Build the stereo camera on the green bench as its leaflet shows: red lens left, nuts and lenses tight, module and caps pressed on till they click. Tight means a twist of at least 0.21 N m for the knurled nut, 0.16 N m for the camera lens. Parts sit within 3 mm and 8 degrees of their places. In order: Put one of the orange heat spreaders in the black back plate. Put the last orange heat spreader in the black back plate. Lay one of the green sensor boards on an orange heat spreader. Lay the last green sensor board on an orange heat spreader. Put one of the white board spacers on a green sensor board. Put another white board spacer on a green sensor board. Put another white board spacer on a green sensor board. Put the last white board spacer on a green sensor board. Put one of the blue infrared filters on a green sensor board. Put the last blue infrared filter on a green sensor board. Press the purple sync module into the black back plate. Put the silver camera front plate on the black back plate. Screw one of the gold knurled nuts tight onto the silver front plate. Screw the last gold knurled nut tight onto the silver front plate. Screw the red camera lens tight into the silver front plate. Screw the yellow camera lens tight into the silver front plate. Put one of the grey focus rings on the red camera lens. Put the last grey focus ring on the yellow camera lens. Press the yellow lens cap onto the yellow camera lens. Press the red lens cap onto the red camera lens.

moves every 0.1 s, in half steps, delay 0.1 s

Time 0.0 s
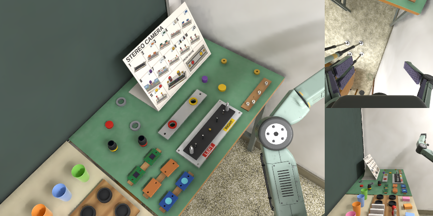C557 R627733396500600500540500592120e556707351

hold
R495500497500498500500
R484500490500494500500
R462498480500488500500
R441496469500480500500
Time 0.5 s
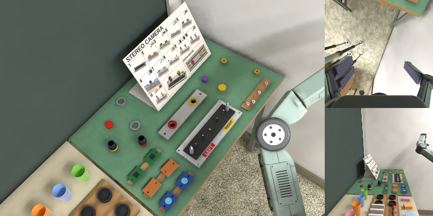C557 R624734394500600500537500593120e554706351

R425496459500474500500
R414496452500470500500
R409496449497470500500
R408496447497468500500
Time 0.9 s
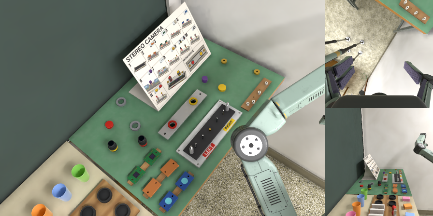C557 R607733385500600501517499598120e537705343

R409496449498468501500
R409496449498468501500
R409496449497470500500
R409496449497468500500
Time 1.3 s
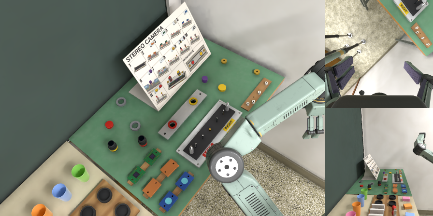C557 R587732374500600501493499600120e518704329

R409496449498468501500
R409496449497470503500
R407496450497468500500
R407496450497468500500
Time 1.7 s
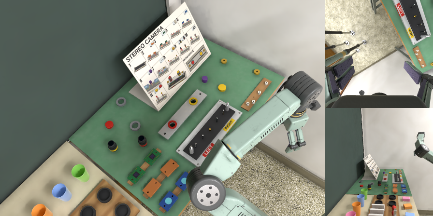C557 R567731362500600501470499595120e504705312

R409496449498468501500
R409496449498468501500
R409496449498470501500
R409498449497470500500
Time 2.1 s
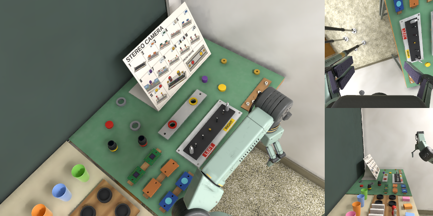C557 R547730351500600501448499585120e494709293

R409504449497468500500e481520411
R413512454498470501500e489516410
R431522462498474501500e498506418
R451530474498480501500e507496428
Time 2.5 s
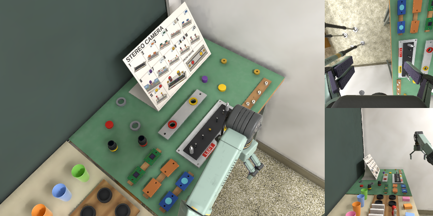C557 R528732341501600500430500571120e489714273

R471532485498486501500e508494448
R489526493500492500500
R497516500
R500508500
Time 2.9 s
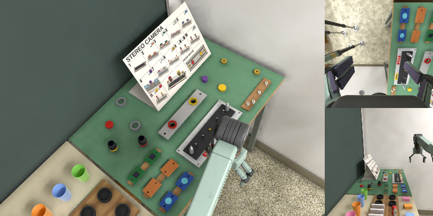C557 R523738338501600500424500565120e490714262

R500502500
hold
hold
B501498500
B503494500
